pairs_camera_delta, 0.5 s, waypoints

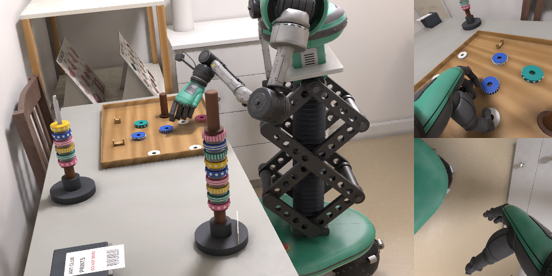R 351 -35 2304, 74 67 11, -54 48 69, 96, tips 15 -12 123, 21 106 124, 4 106 125, -13 107 122, -28 104 102. L -99 -64 1771, -26 80 53, 43 -40 81, 30, tips 16 -16 107, 16 -78 107, 6 -44 74, -10 -40 66, -22 -39 60. Base. Camera 1460, -7 -91 -41

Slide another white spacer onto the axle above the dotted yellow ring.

R: thumb thumb_x=+0 thumb_y=+0 thumb_z=+0 index index_x=+0 index_y=+0 index_z=+0 ring ring_x=+0 ring_y=+0 ring_z=+0 | L: position x=+15 y=-1 z=+32 rotation rx=+0.0 ry=+0.7 rz=-0.1 thumb thumb_x=+0 thumb_y=+0 thumb_z=+0 index index_x=+0 index_y=+0 index_z=+0 middle middle_x=+0 middle_y=+0 middle_z=+0 ring ring_x=+0 ring_y=+0 ring_z=+0 little little_x=+0 little_y=+0 little_z=-1 | base forward=+0 left=+0 turn_left=+0.0
